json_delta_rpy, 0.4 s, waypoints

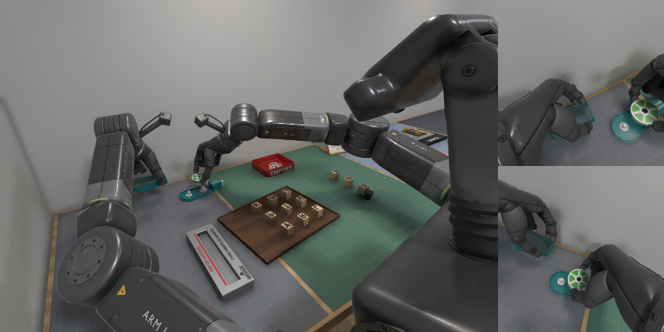R 716 35 57, 6 41 -91, 99 -13 0, 23, tips 14 21 124, 15 73 125, 6 45 63, -10 42 56, -22 42 51. L 772 133 64, -5 -31 -95, -99 17 0, 35, tips 16 -22 124, 23 -71 125, 7 -73 125, -10 -43 56, -22 -41 51. Base. Camera 88 328 418, 72 -54 -44, -61 -79 -2

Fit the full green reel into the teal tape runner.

{"right": {"position": {"x": 2.0, "y": 4.5, "z": 0.3}, "rotation": {"roll": 0.3, "pitch": -0.2, "yaw": 0.5}, "grip": 0.08, "thumb": {"thumb_x": 1.0, "thumb_y": 13.9, "thumb_z": -2.9}, "index": {"index_x": 1.6, "index_y": -13.7, "index_z": -2.9}, "middle": {"middle_x": 0.0, "middle_y": 0.0, "middle_z": -0.1}, "ring": {"ring_x": 0.2, "ring_y": -0.2, "ring_z": 0.1}, "little": {"little_x": 0.4, "little_y": 0.0, "little_z": -0.2}}, "left": {"position": {"x": -0.1, "y": -0.2, "z": 0.1}, "grip": 0.21, "thumb": {"thumb_x": 2.5, "thumb_y": -30.1, "thumb_z": -9.2}, "index": {"index_x": -1.5, "index_y": 14.4, "index_z": -3.9}, "middle": {"middle_x": -0.5, "middle_y": 14.8, "middle_z": -4.9}, "ring": {"ring_x": -0.2, "ring_y": -0.2, "ring_z": -0.1}, "little": {"little_x": 0.4, "little_y": 0.0, "little_z": -0.1}}, "base": {"forward": -0.2, "left": -0.1, "turn_left": 0.0}}
